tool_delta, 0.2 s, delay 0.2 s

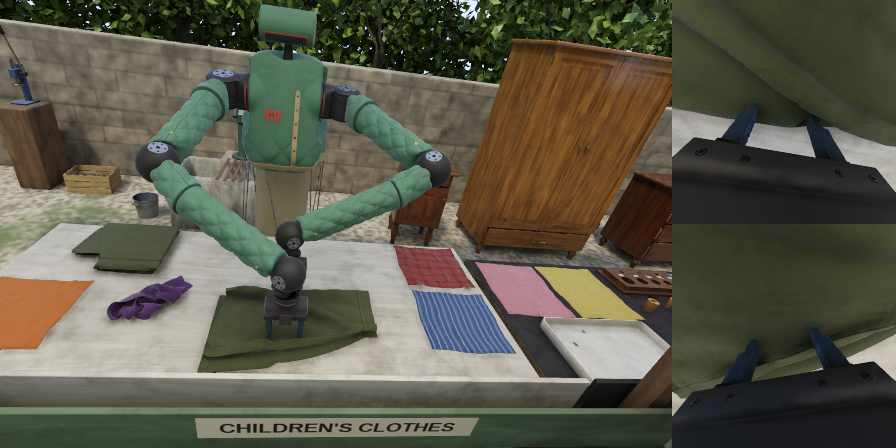R -52 741 679, 0 100 1, 100 0 8, 71. L -67 739 856, 0 100 0, -100 0 -9, 68. Base. Camera 1565, 6 48 87, 99 -12 0

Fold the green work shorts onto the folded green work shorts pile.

R500500506 L500500508
